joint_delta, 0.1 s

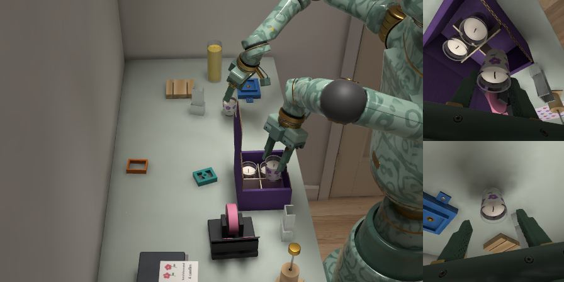R joints 105 57 -117 105 -136 80 -111, 521 -354 94, 28 -20 -94, 60 80 1, 70. L joints 120 3 -122 105 112 -81 156, 448 30 138, 28 19 -94, -56 83 0, 47. Torso joints 323. Base. Camera 686 1130 1170, -5 -76 -65, -100 6 0

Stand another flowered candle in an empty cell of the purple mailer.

R470491501470496469507500 L461490478484453520509495 B500500500
